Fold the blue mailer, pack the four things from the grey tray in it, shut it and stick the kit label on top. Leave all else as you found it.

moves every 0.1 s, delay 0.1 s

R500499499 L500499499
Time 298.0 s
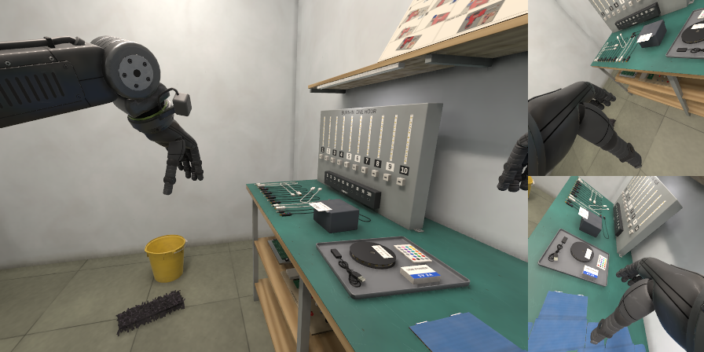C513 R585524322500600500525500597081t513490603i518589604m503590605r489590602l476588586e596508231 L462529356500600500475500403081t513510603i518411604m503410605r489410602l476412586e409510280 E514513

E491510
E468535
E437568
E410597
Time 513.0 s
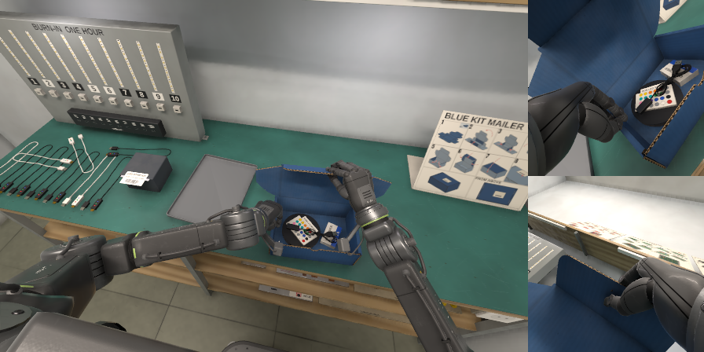C550 R537606340463533587488406530000t515533604i518543606m506541603r489538602l477539592e580623226 L505647329513599509454514412000t512461600i521458605m503461603r489458602l477456592e415609288 E512550

R499526495525500497500t501538474m498492495
R499527497522501498500t501537475r502494496
R500526500517501498500t501536476m498489494r503492495
R500520502511501499500e488502511
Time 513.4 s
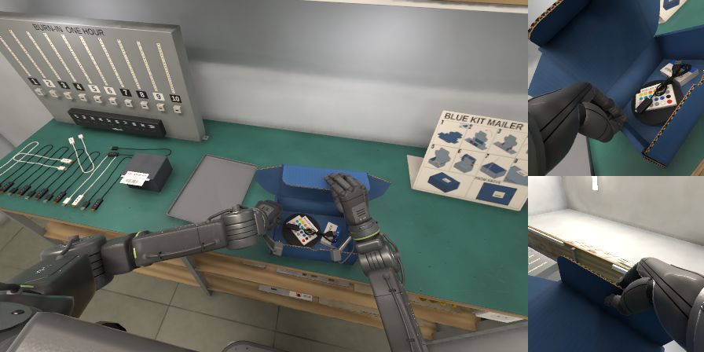C550 R537612338464509593484401503000t515534604i518544606m507543603r489540603l477539592e564628225 L505647329513599509454514412000t512461600i520458606m503460603r489458602l477456592e415609288 E512550

Re498500508
R501507502501500500500m501490494r500490494l501498499
hold
R501505502
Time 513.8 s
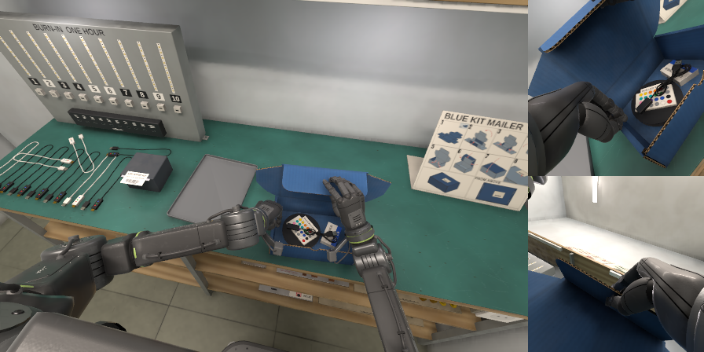C550 R537615339465501594482402495000t513534604i518544606m502544604r490542603l477539592e560629227 L505647329513599510454514412000t512461600i520458606m503460603r489458602l477456592e415609288 E512550

hold
hold
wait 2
Rm503488493r504489494l501499499e507499500
hold
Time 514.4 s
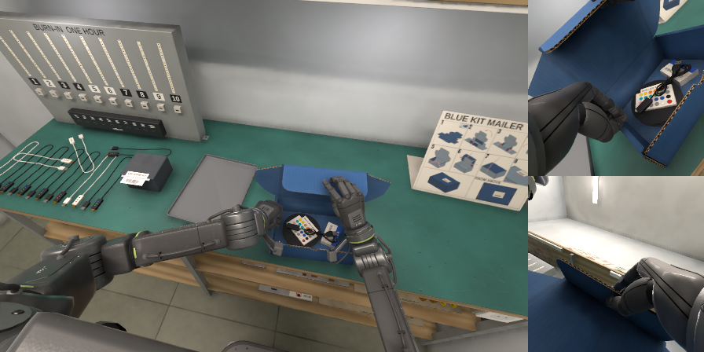C550 R537615339465501593482402494000t513534604i518544606m501544604r488542603l476539592e561629228 L505647329513599510454514412000t512461600i520458606m503460603r489458602l477456592e415609288 E512550

hold
Ri496472484r501490494
hold
hold
hold
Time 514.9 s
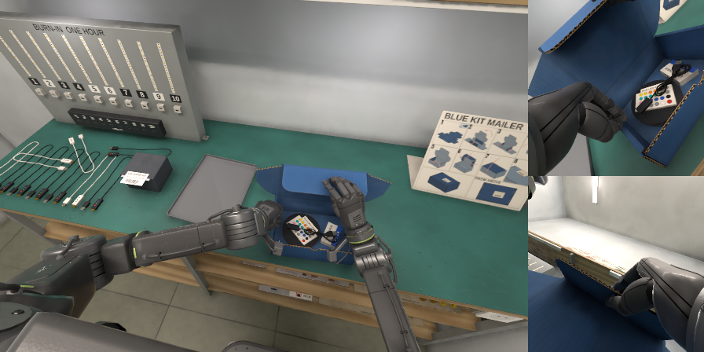C550 R537615339465501594482402494000t513534604i518544606m503544603r490542602l477539591e562628228 L505647329513599510454514412000t512461600i520458606m503460603r489458602l477456592e415609288 E512550

hold
Rt502536477m501488492r502491495
Rt501529484i497479489m501490494r501493496
Rt500511496i499492497m500497498r500497499l500499500
Rt500499500i500501500m500501500r499500500l500501500
Rt500499500i500501500m500501500r500501500l500502500
Rt500499499i500501500m500502500r500501499l499502500
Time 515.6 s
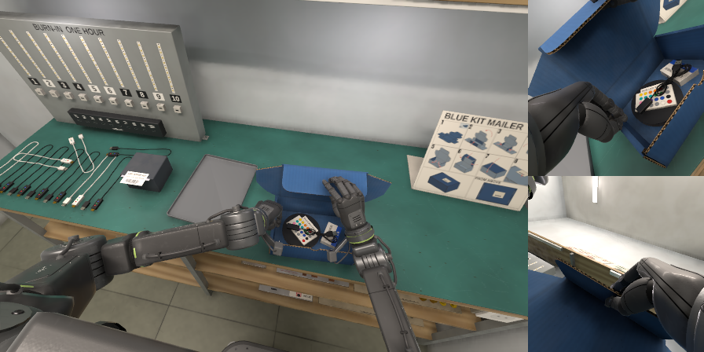C550 R537616339465502594482402495000t513533604i518545606m503545603r489544603l476540592e562628227 L505647329513599509454514412000t512461600i520458606m503460603r489458602l477456592e415609288 E512550

Rt500498500i500501500m500502500r500501499l500501500
Rt500495500i500505499m500505500r500507500l500505500
Rt500493500i500510498m500510500r500507499l501518500
Ri499510497m500511501r501507498l502516499
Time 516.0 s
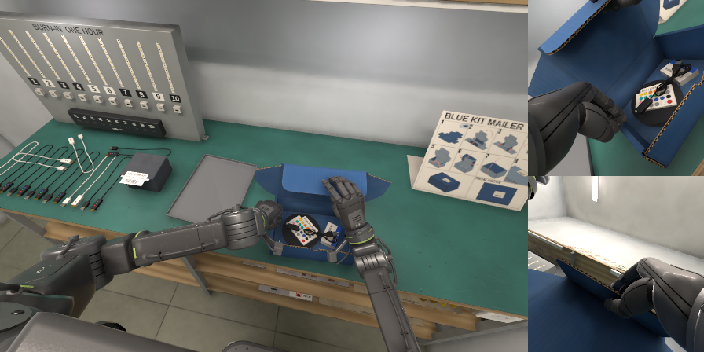C550 R537616338465503594482402496006t513530604i519549607m503549604r489548603l476543592e562628227 L505647329513599509454514412000t512461600i520458606m503461603r489458602l477456592e415609288 E512550

Rt499496500m501509501r501505499l501509499
R499499500t499496500i499504498m501508501r501505500l500504499
R499495495496500501500i499501499m500502500r500504500l499501500
R498489488493500501500t500495500i499501499r500505500l500503501
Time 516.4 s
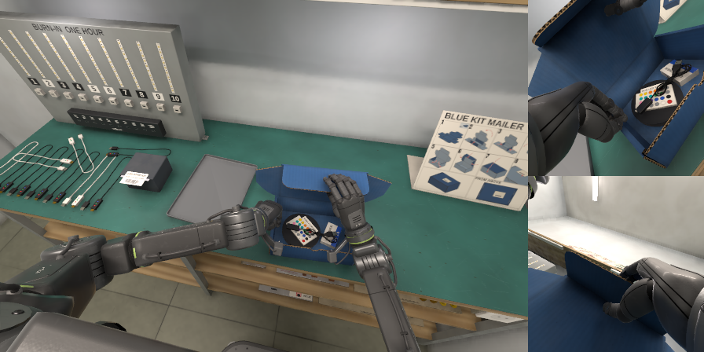C550 R537616338465503594483402496025t513524604i518562604m504561605r490557602l477558591e562628227 L505647329513599509454514412000t512461600i520458606m503461603r489458602l477456592e415609288 E512550

R497483482491500501500i500499500m500497500r500503500 Lm499496503
R497478477489500502500t500496501i500500501m500500501r500503500l500504500
R499470473485500503500r500501500
R505465470482499504500t500498500m500501500r500501500 L499501499t497503500
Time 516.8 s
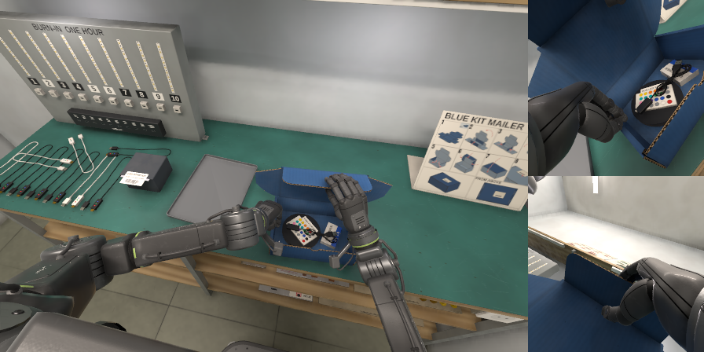C550 R537612334465511593484401506030t512519604i517563604m504561605r490561602l477562592e565628220 L505647329513599509454514412000t512461600i520458606m503461603r489458602l477456592e415609288 E512550

R521472477480498505500i501499501 L495494500500499500500t497505501i499500500m499495503r500498500l500499500
R537485487479497506500t500499500m500501500l500501500 L489486501t497508502i500497501m499492503r500495500l500496500
R551497496478497507500t500499500m500501500 L485478503500498498500t497512502i500491502m499489502r500493500l500494500
R558503501478497507500t500499500r500501500 L483474505499497495500t500507502i500492502m500494500
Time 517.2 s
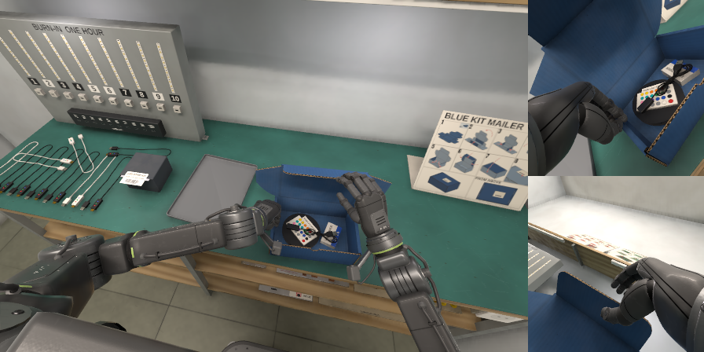C550 R542604326462529588488404527032t512517604i518563605m504562605r490562602l477564592e581622211 L504646329513599509455514412000t510465600i520457606m502456606r489456602l477455592e413608288 E512550

R561506503478497507500 L482475508498495490500t501507502i500492501m501494500r500493500l500494500
R562507504478498507500t500499500m500501500l500501500 L482476511497492485500t502503502i499495500m501497500r500496500
R561508504477498507500 L481478514496490482500t501504501i499495499m501496500r500495500l500494500
R559507505477498507500i500501500r500501500 L481478515495488480500t501501501i499497499m500499500r500499500l500498500
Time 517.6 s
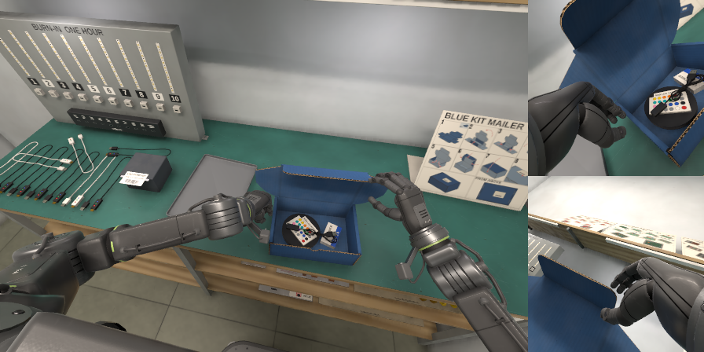C550 R561606326456547577495413550034t512516604i518563605m504563605r490563602l477565592e602607211 L498638331521597508460516410012t510474603i519451607m503448606r489448602l477448592e406604287 E512550

R552506506478499508500 L481479515495488479500t501504500i499492499m500496499r500496500l500495500
R542505506479502510500 L481479515495488479500t501501500i500497499m500499499r500499500l500498500e478487489
R528504506481505512500 L481479515495488479500t501504500i500495499m500495499r500495500l500495500
R516503507482508513500t500499500 L482479514495488479500t501502501i499498499m500498500r500497500l500498500
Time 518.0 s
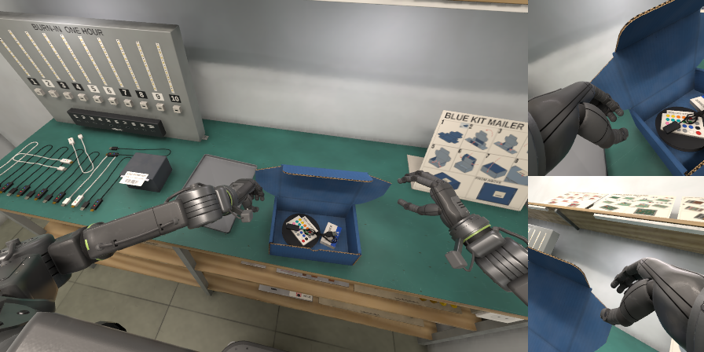C550 R578609328449560562502429570035t512516604i518563605m504563605r490564602l477565592e617587214 L493630336542591507477518404020t511477604i518444606m503445605r489445602l477443592e399600283 E512550

R508503507483509513500 L482479514495488479500t501504501i499495499m500495500r500495500l500496500
R504503508483510513500 L482479514495488479500
R503503508483510514500 L482479514495488479500t500504500i500496500m500496500r500496500l500496500
R502503508483510514500m500501500l500501500 L482479515495488479500
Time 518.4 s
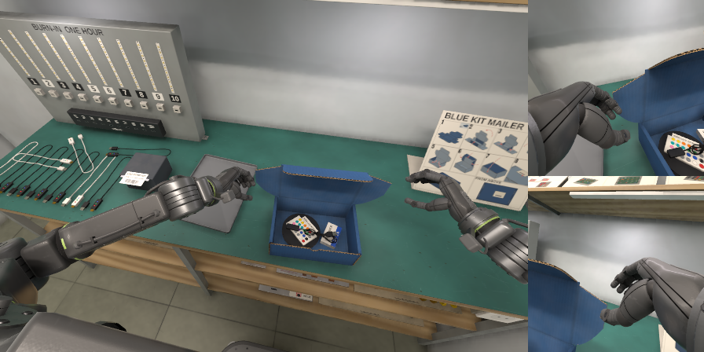C550 R582611330445563555518445582035t512515604i518563605m504563605r490564602l477565592e620581217 L488623341561579508494515401027t512480604i517440605m503440605r489440602l477439592e393597279 E512550

R502503507483509514500 L483479516496488479500t500504500i500497500m500496500r500496500l500496500
R502503507484509514500 L487481517496488480500
R502503507484510514500 L500486518497491485500i500498500
R502503507484510513500 L512492519498495490500
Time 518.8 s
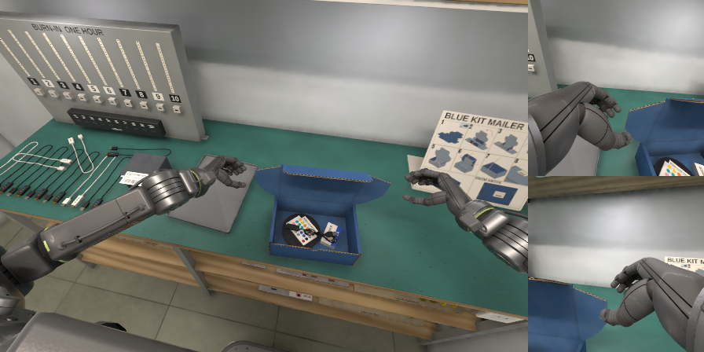C550 R583612333440563549535466587036t512515604i518563605m504564605r490564602l477566592e622576222 L484616347576563513510509401035t512484604i517437605m503436605r489436602l477435592e390596275 E512550

R502503506486508512500 L514496514
R502502505489506509500 L509498508
R501501502493504506500 L503499502500499500500
hold
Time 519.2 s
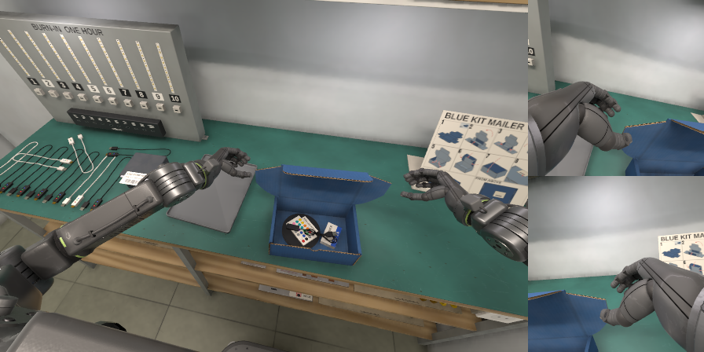C550 R583613335435562545547486587036t512515604i518563605m504564605r490564602l477566592e623574225 L487614352581557515515506401036t512485604i517436605m503436605r489435602l477434592e395600277 E512550

hold
hold
hold
hold
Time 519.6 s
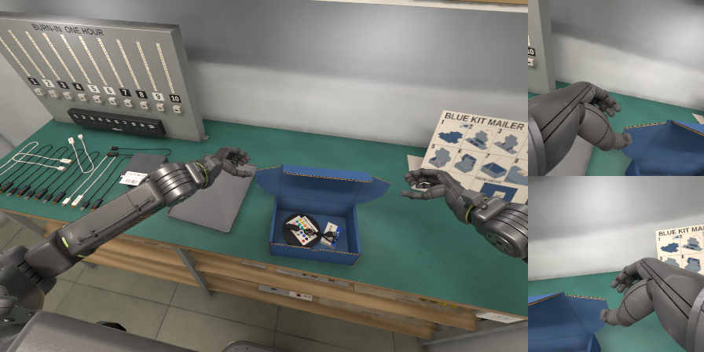C550 R584613336434561544549490587036t512515604i518563605m504564605r490564602l477566592e623574226 L487614352580557516516506401036t512485604i517436605m503436605r489435602l477434592e395601278 E512550

hold
R499499499
R500498499
hold
R500499500
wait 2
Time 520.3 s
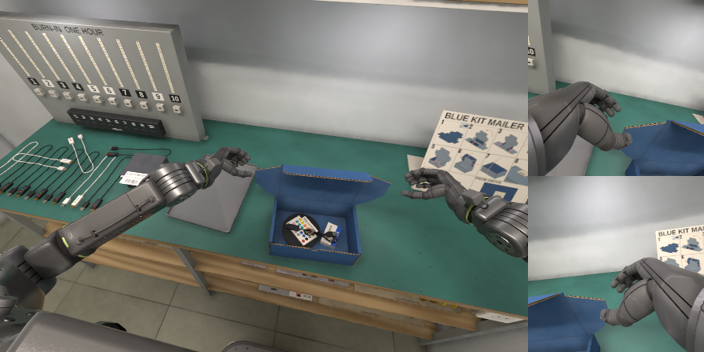C550 R584613336434561544549490587036t512515604i518563605m504564605r490564602l477566592e623573226 L487614352580557516516506401036t512485604i517436605m503436605r489435602l477434592e395601277 E512550

R499499499
R498500499t501501500r500499500l500498500 L501500498t500499500i500502500m501502500r500502500l500502500
R490506502t501505500i500497500m500498500 L507506497500497499500t501495500m501501500
R483512505501501501500t500502500i500498500r500498500l500498500 L513512495500495499500t500498500m500502500r500502500
R480515507501502501500t500503500i500498500r500497500l500497500 L516515496501495499500t500498500r500503500l500502500
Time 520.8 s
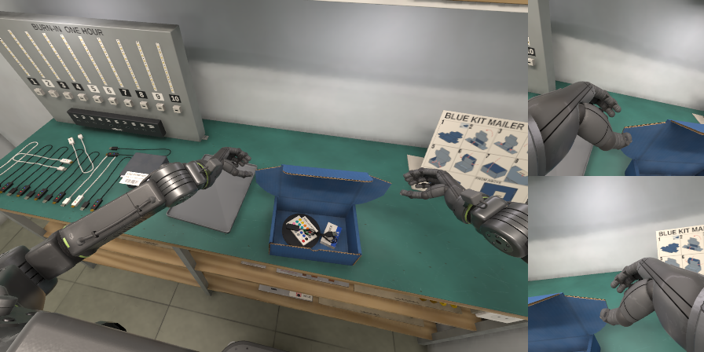C550 R583614336434561544549490587034t513516604i518563605m504564605r490563602l477565592e623574226 L488614352581557516516506401034t513484604i517437605m504437605r489436602l477435592e396602277 E512550

R482514508t501509498i500495499m500497499r500495500l500496500 L517514497501496499500t500492499i500504500m500503500r500505500l500504500e520519497
R485512507t500503500i500496500m500495500l500496500 L515511499t500497500m500504500e517513500
R487510507t500504500i500497500m500498500r500495500l500495500 L513509501i500501500m500501500r500504500l500505500e514510502
R488509506t500505499i500497500m500498500r500496500l500496500 L512508502t501493498i500504499m500502499r500503500
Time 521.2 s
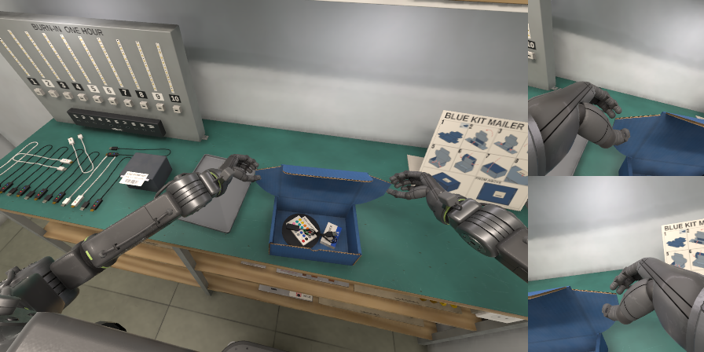C550 R577618339435560545550490586023t513523604i518558605m504560605r490559602l477561592e619583229 L493619352580556521521506402025t513478604i517441605m503440605r489441602l477439592e402608276 E512550

R489508506t500508498i500495499m500497499r500498500l500498500 L510507502t500499500i500503500m500504500
R492506504t500509498i500495499m500496499 L508505501t500496499m500501500
Ri500496499 Lt501490498i500505499m500503500
Rm500498500 Lt502482494i500509497m500505499
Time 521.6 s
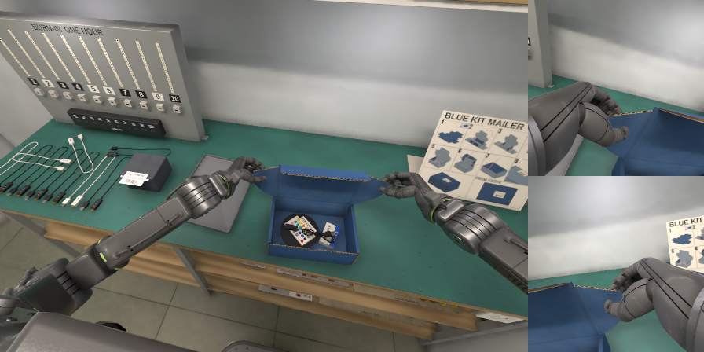C550 R574621341435560546550490586013t513530602i518554604m504557604r490556602l477557592e617587231 L497621352580556521521506402019t513475604i517444605m503443605r489444602l477442592e406611276 E512550

Rt500503500i500497500m500498500l500495500 L499499499t499501501i500502500m500504500r500503500l499503500
Rt501504499i500497500m500497500r500499500l500494500 Li500500502m500503501r500506500l499505500
Rt501505498i500496499 Lt499512504i500499502m500503501l500505500
Rt501506498i499495499m500496500r500499500l500497500 Li500503501m500504501r500506500l500506500
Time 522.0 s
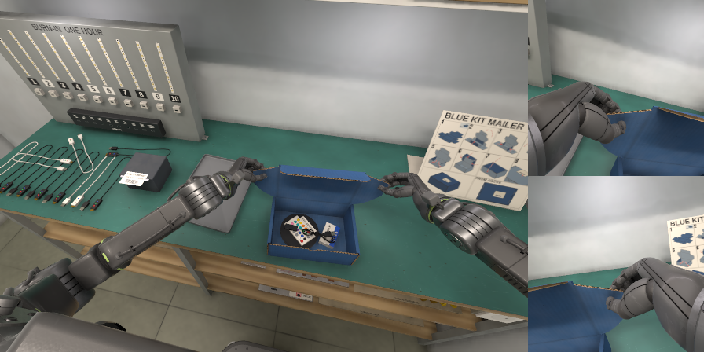C550 R574622341435560546550490586005t513534602i518551604m504554604r490556602l477554592e617588232 L497622353580556521521506402010t513470603i517448605m503447605r489447602l477445592e407611276 E512550

Rt500505498m500497499r500499500l500498500 Li500505500m500505500r500506500l500506500
Rt500506498i500495499m500497499 Lt500501500i500506500m500506500r500506500l500504500
Rt501508497i500494498m500496499r500498500l500498500 Li500506500m500506500r501506499l501499500
Rt501509497i500493498 Li500506500m500506500r501501499
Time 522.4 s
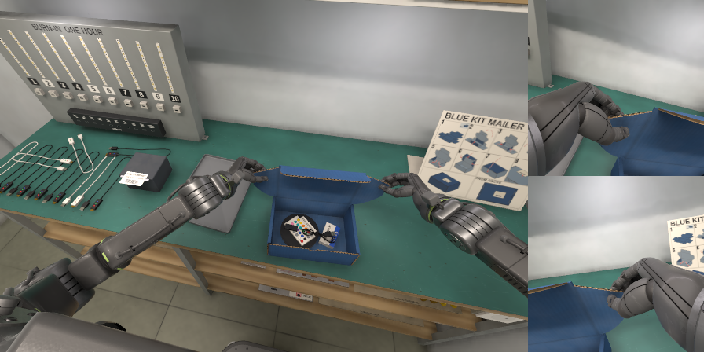C550 R574622341435560546550490586000t513537601i517548604m504551604r490555602l477550592e617588232 L497622353580556521521506402011t513476605i517452606m503452606r489453603l476451592e407611276 E512550

R500499499t501510496m500496499 Lt500492499i500504499m500502499r501502499l500501500
Rt501511495i499492497m500496498r500498499l500498500 Lt501484496i500507497m500503498r500502499l500501500
Rm500495498r500497499 Lt502476492i499511495m500505497l500502499
Rt502511495 Lt502479492r500503499l500502499
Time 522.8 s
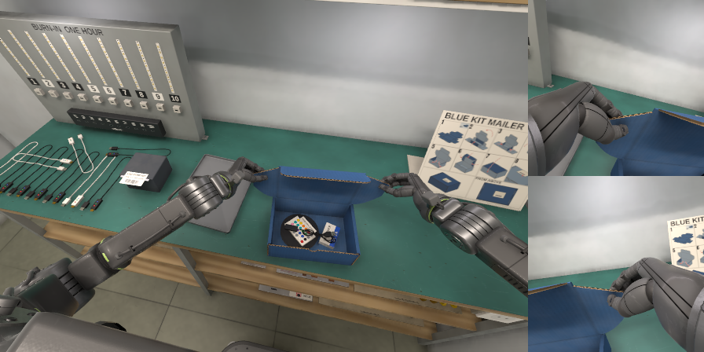C550 R574622341435560546550490586000t513538601i517548604m503551605r490554602l477549592e617587232 L497622353580556521521506402001t513471604i517459605m503457605r490455602l477451592e407611276 E512550

Ri500492497r500498500 Lt502479492i499509496m501505498l500501500
hold
Li499511495r501504498
Lm500506497l500501500
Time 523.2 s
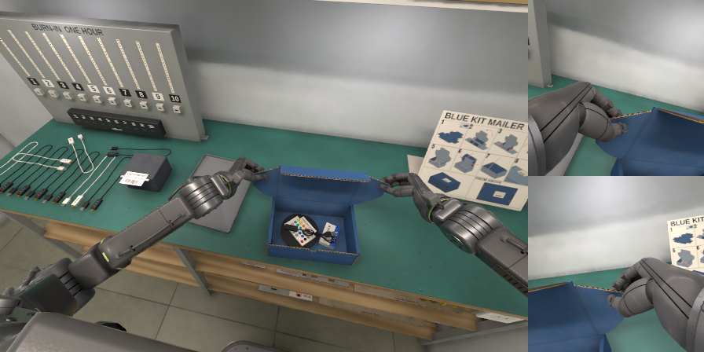C550 R574622341435560546550490586000t514537601i517548604m503550604r489553602l477547592e617587232 L497622353580556521521506402000t513469604i518459605m504457605r489456602l477452592e407611276 E512550

R499500498
R498500494500504501500e498505496 L500500495500497499500
R495500490500508502500 L501500490500493498500
R492501486501513504500 L502501485501488496500
R490501483502517506500 L504501481502484495500
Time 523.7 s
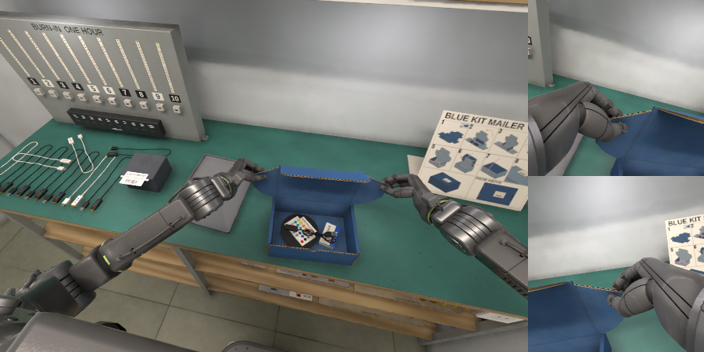C550 R573622340436560548553490584000t514538601i517548604m503550604r489553602l477547592e617589230 L497622352580555523524506403000t513469604i518460605m503458605r490456602l477452592e408613274 E512550

R487502482503519506500 L507502479502482494500
R484501483504520506500 L511502479503481493500t503481492r500502499l500501500
R482501485504520506500 L514502481503482493500
R482501488504519506500i500489496r500498499 L515501484503483494500
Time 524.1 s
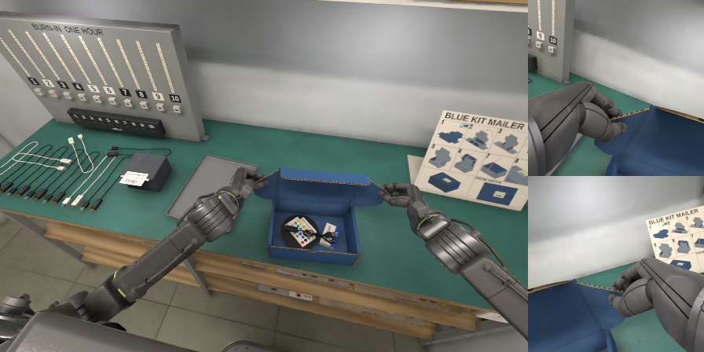C550 R571622336443555561569491572000t513539601i517549605m503550604r489553602l477547592e610600223 L498622347577550539541506409000t513469604i519458605m503458605r490457601l477453592e417621263 E512550

R485501492504516505500 L513501488502487496500
R488501494503512503500 L511501491502490497500t501486495i498510496m500503499l500501500
R490501496502508502500t500510495m500498500 L508501493501493498500t500495499i499503499m500501500l500501500e519505488
R491500496502506502500t500508497i499491497m500499501 L507501494501495498500t499500500i501500500m500499500l500499500
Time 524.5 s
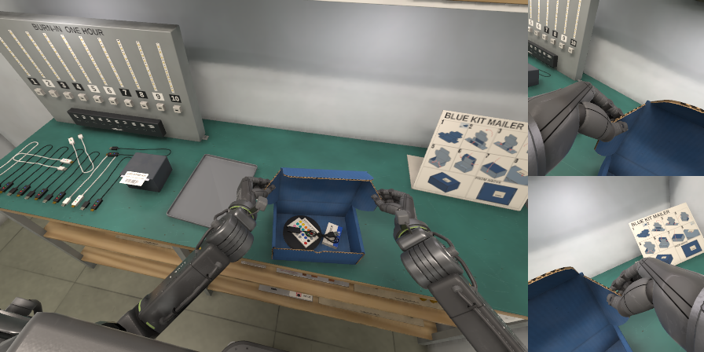C550 R567622333453550573582493557000t515538601i518550605m503548604r489551601l477547592e598612219 L502622343572545552556506417000t514469604i518457606m503459604r490458601l477454592e429627253 E512550

R492500497502505502500t500503499i500497499m501500500 L506501494501496498500t500501500i501499500m500498500r500498500l500498500
R492500497501505502500t500501500i500501500m500501500 L506501495501496498500t500499499i500501500m501500500r500499500l500499500
R492500497501505501500t500500499m500502499r500502500l500501500 L507500494501496499500t499499499i500501500m500499500r500499500l500499500e510502495
R491500497501504501500t499501500i500499500m499500500r500501500 L508500494501496499500t499501499i500499499m500498500r500498500l500497500e508501498
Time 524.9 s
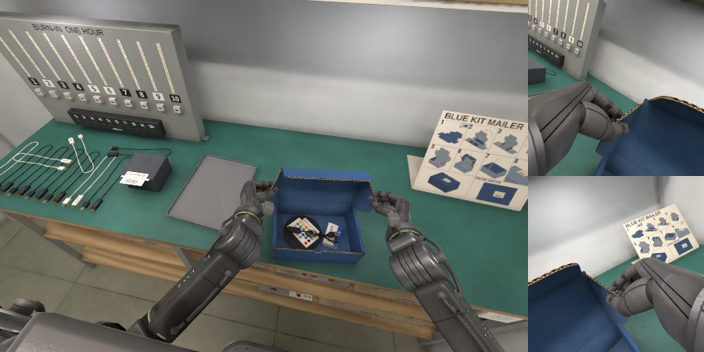C550 R565622332457548577585494552001t515537602i518551605m504549604r489551601l477547592e592616218 L503623342570543557561506421002t514471605i519455606m503458604r490457601l477453592e433628250 E512550

R490500497501504501500t499500500i500499500m500500499r500501500l500501500 L509500493501497499500t499508500i500490498m499489500r500491501l499492500e506501501
R489500497501503501500t499498500i500501500m500502500r500503500l500503500 L510500493501497499500t499504500i500493497m500493500r500495501l500497500e505501502
R488500496501503501500t499488501i500506499m500509501r500508501l501508500 L511500493t499507501i499486497m500491501r500492501l500494500e505501503
R487500497t498490501i500501499m500503501r500502501l500507500 L511500493501498499500t499503500i499491497m500496501e506500504
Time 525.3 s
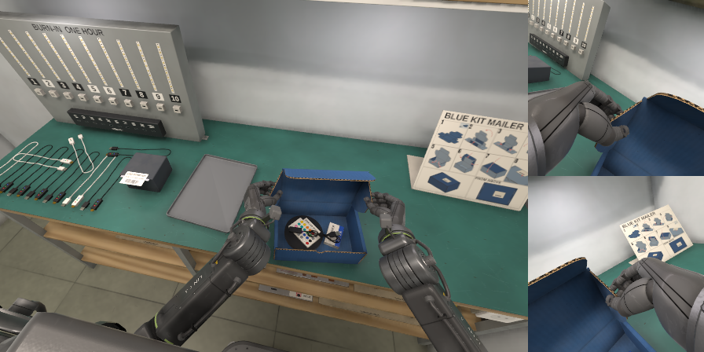C550 R562622331461547579588494547004t515536602i518554606m503550603r489553601l478549592e588619218 L505623340568542560564506424014t513475604i519447606m503450604r490451602l476447592e435629249 E512550

R485500497501502501500t499488502i500505499m500507501r500505501l500508500 L512500493t500508500i498488497m500491500r500490500l500491500e505500506
R484500498t499494501i500501499m500503500r500502500l499506500 L513500494500499499500t500505500i499497500m500494500r500494500l500494500e505500507
R484500498t500490501i500507499m500509500r500508500l499510500 L515500494t500509500i500497502m501490499r500490500l500491500e506500509
R485499499i499505499r500506500 L515500495t500505500i500500503m501492500e506500509
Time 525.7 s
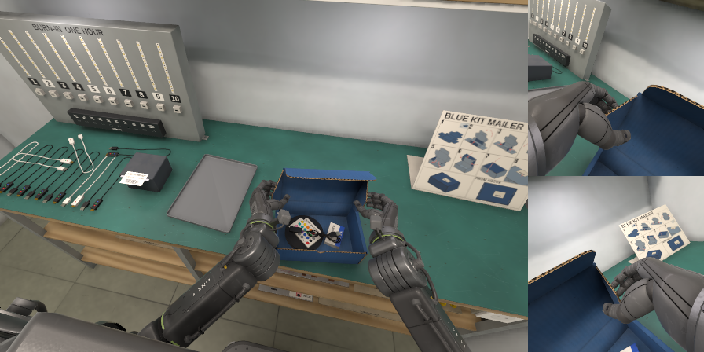C550 R558623331462546580589494545024t513523604i518562605m503558605r489559602l478559592e583621218 L509623338567541562566506425032t513482604i517435602m503439605r490442602l477440592e437629251 E512550

R489499499t500494500r500504500 L511500495t500502500e504500507
L507500497i500504501m500500501
R497500499t500498500i500496500 Li500506500m500503500
Ri500494500 Li500507500m500504500
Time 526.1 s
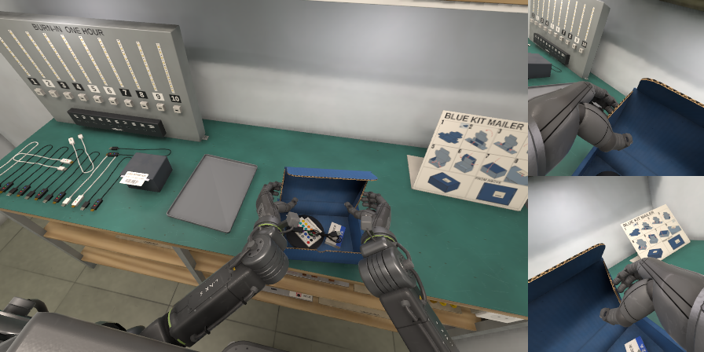C550 R555623331463546581589494545039t513516604i517571604m503564605r489564602l477566592e580623218 L512623337566541563566506426042t513486604i517431605m504432605r490435602l477434592e438629253 E512550

Ri501493501 Li500507500
Ri501493501 Li500507500
Ri501493500
Ri500493500
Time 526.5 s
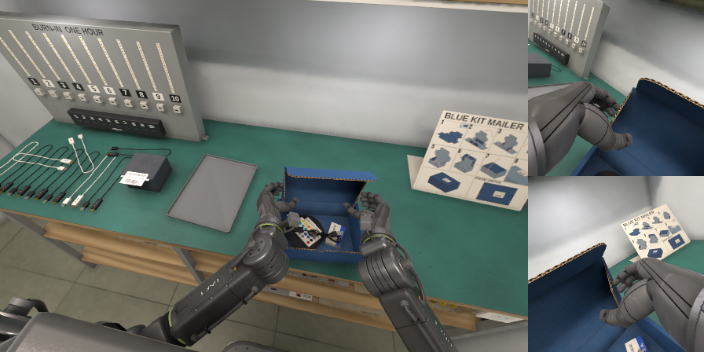C550 R554623331462546581589494545039t513515604i518568605m503564605r489564602l477566592e580623218 L512623337567541562566506425038t513485604i518435606m504435605r490435602l477434592e438629253 E512550

Li500505499
Ri500495500
Ri500495500 Li500505499
hold
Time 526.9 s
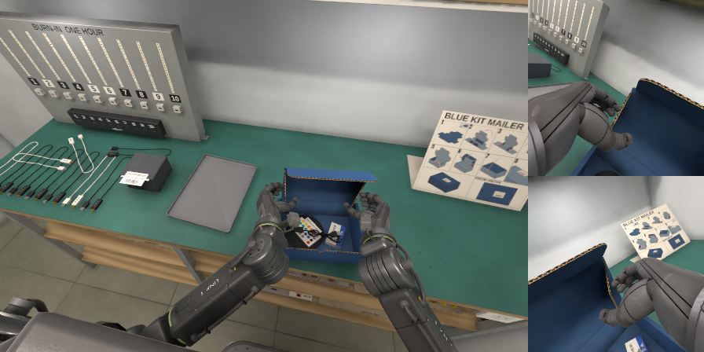C550 R554623331462546581589494545037t513515604i517564606m503564605r489564602l477566592e580623218 L512623337567541562566506425037t513486604i518436606m504435605r490435602l477434592e438629253 E512550

hold
hold
R512499499500496499500i501498499e520490499 L491499498499502501500
R524500500499493499500e537480497 L481498499498503502500
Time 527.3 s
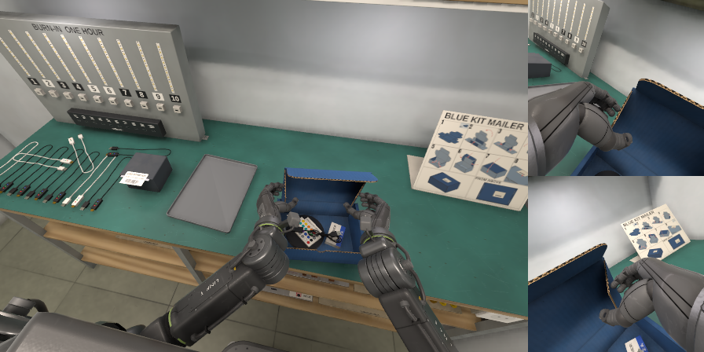C550 R554623331462546581589494545036t513515604i517563606m503564605r489564602l477566592e580623218 L512623337567541562566506425037t513486604i518436605m504435605r490435602l477434592e438629253 E512550

R536498502498488498500 L471496504498508503500
R541496504497485497500i500501500 L467493508497512504500
R542491502497483496500 L464489504498512504500
R540487499497484496500i500502500 L464485498499511503500i500498500e447481511
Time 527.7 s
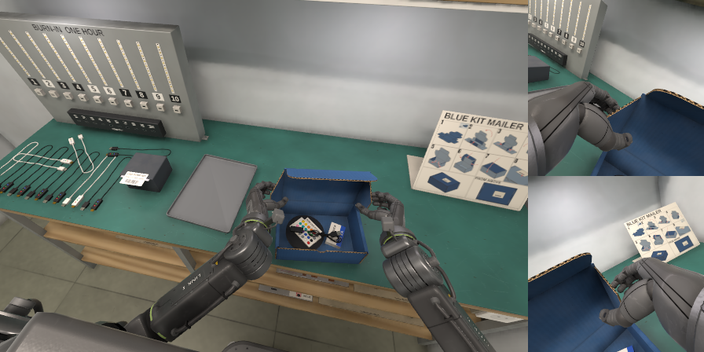C550 R563623331455548575584494555036t513514604i518561605m503564605r489564602l477566592e594615217 L505622338570544557561506421035t513485604i518440605m504436605r490435602l477434592e428627255 E512550

R538484493499485496500 L468489496501512503500i500496500e446477509
R534486490500485497500i500502500 L473495500504515503500
R528493494503483497500 L479502506506518503500
R522501502505480497500 L483506510507519503500
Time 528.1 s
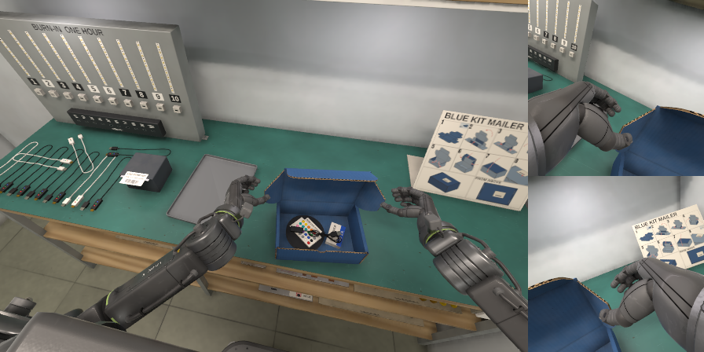C550 R576619329444551565572491569037t513514604i518563605m503564605r489564602l477566592e611597215 L495619337575547546549508413037t513485604i518437605m504435605r490435602l477434592e411620258 E512550

R519507508506478497500 L485509512507520503500
R518509511507478497500 L486509513507520503500
R518510511507478497500 L487509513508520502500
R517510511508478497500 L490507513508520502500t500501500i500499500l500499500
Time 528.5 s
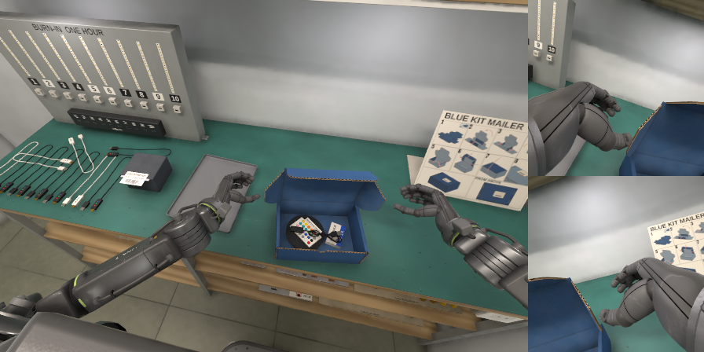C550 R582620331432550553554485583037t513514604i518564605m503564605r489564602l477566592e618585218 L490621341582547533528517405037t513485604i518436605m504436605r490435602l477434592e398610263 E512550

R513507512508478496500 L495504514508520502500
R508503513507478496500t500499500i500501500m500501500r500501500l500501500 L500501515508520503500m500499500r500499500
R501500515507478496500 L503499516507520503500t500501500
R497499517506477496500r500502500l500501500 L505498516507520503500t500501500i500499500m500498500r500499500l500499500
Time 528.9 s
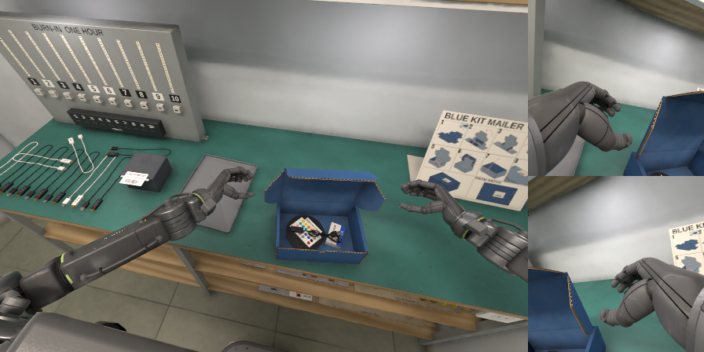C550 R586623335422548540531475592037t513514604i518564605m503565605r489565602l477566592e621579229 L489623345587546517506526404038t513486604i518435605m504435605r490435602l477433592e393603270 E512550

R495498517507477496500t500499500r500501500l500501500 L506497516507520503500t500501500r500499500
R494498517506478496500t500497500i500503500m500503500r500503500l500503500 L507497515507520503500t500503500i500497500m500497500r500497500l500497500
R490497515506480497500 L510496513507517503500
R486497514505483497500 L513496510506514503500t500503500i500497500l500498500
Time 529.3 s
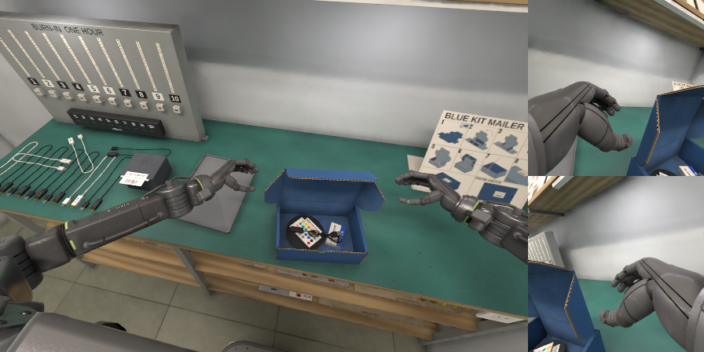C550 R585623340416549522506467594040t513513604i518566605m503566605r489567602l477568592e618580241 L491623350588548501483534407041t513487604i518434605m504433605r490433602l477431592e393595281 E512550

R482496511504486497500t500497500i499503500m500503500r500503500l500503500 L517496506504511502500t500503500i500497500m500497500r500497500l500497500
R480496510504488498500 L519497504503509502500m500498500
R480496508504489498500t500495500i500504500m500504500r500504500 L519497503503508501500t500504500i500496500m500496500r500496500l501498500
R480497507503491499500t500498500i500502500m500502500r500502500l500501500 L519497503503508501500t500502500i500498500m500498500r500498500l500499500
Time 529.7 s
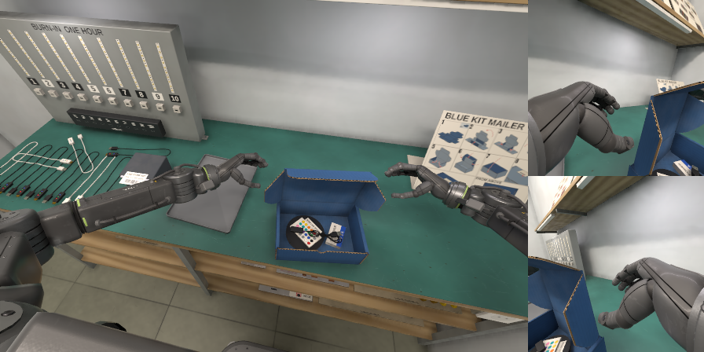C550 R580622344414551510488462592047t513510604i517569605m503570605r489570602l477572592e614582251 L496622352586550492469538413048t512491604i518430605m504430605r490430602l477427592e396590290 E512550

R482498503502494499500t500495500i500505500m500505500r500505500l500504499 L516498500t500505500i500495500m500495500r500495500l500496499
R485498498t500498500i500502500m500502500r500502500l500503500 L513498495t500502500i500498500m500498500r500498500l500498500
R487498493t500494500i500505500m500505500r500505500l500505499 L510499491501501501500t500506500i500495500m500495500r500495500l500495499
R487498490t500498500i500502500m500502500r500502500l501500500 L510498488t500502500i500498500m500498500r500498500l500499500
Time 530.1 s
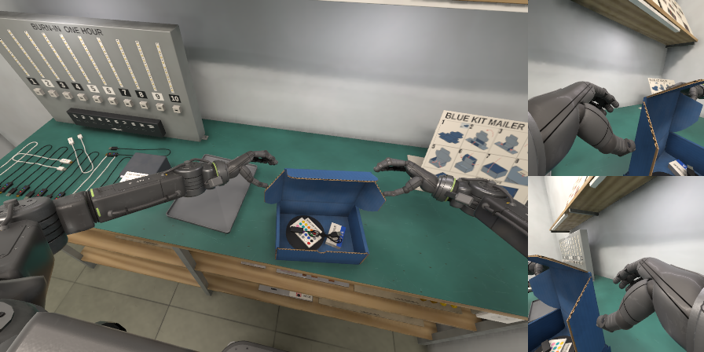C550 R574622345414551504480460590056t513505604i517574605m503574605r489574602l477576591e612582255 L502622352585551487463540416056t512495604i518426605m504426605r490425602l477424591e400589294 E512550

R484499488t500496500i500504500m500503500r500504500l500502499 L513499486t500504500i500497500m500497500r500497500l500497499
R480500488t500501500i500499500m500500501r500499500l499500500 L517500485t501500500i500501500m500501500r500501500l500499500
R480500490t500501500i500499500r500499500l499501500 L517501487i500501500m500501500r500501500
R483501493t500503500i500496500m500497500r500498500l500497501 L515501489t501497500i500503500m500503500r500503500l500503501
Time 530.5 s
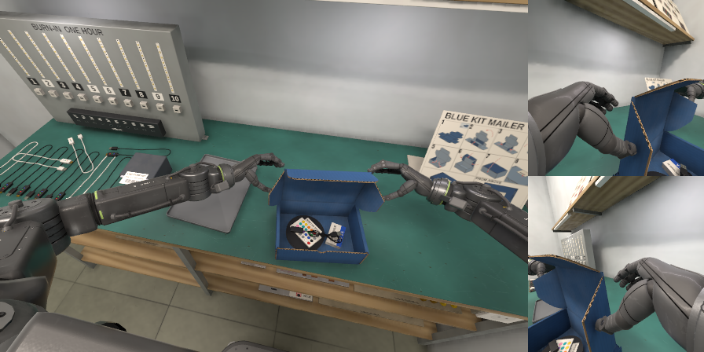C550 R570621342414552504480460589062t512502605i518577605m503577605r489577602l477578591e614582252 L506621349584552487463540416062t512498604i518423605m504423605r490423602l477421590e401591295 E512550

R487501495t501505500m500498499r500497500 L512501493t501495500i500504500m500501500
R489501497t501515499i500492500m500496499r500495500l500496501 L510501495t501485500i500508500m500504500r500504500l500505501
R490500498t502529496i500485499m500492499 L509500496500499499500t502471496i500515499m500508499
R490500499500501500500t502532493i500482498m500490499r500493500l500494500 L509500497t503468494i500517499m500510499r500505500l500504500
